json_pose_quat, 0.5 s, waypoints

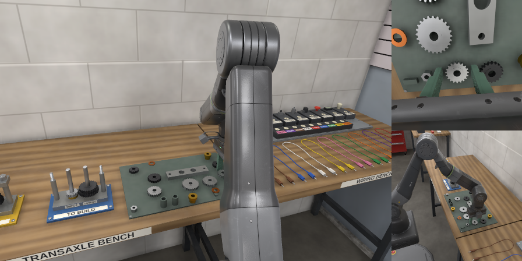R 528 -199 15, 0 0 -100, 100 -3 0, 49. Base. Camera -138 215 564, 82 -36 -45, -38 -92 6
{"arm": {"position": [0.528, -0.199, 0.015], "rotation": [0.001, -0.718, -0.696, -0.001], "gripper": 0.049}, "base": [0.000, 0.000, 0.000]}

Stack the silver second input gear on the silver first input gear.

{"arm": {"position": [0.529, -0.199, 0.016], "rotation": [-0.002, -0.718, -0.696, 0.000], "gripper": 0.026}}
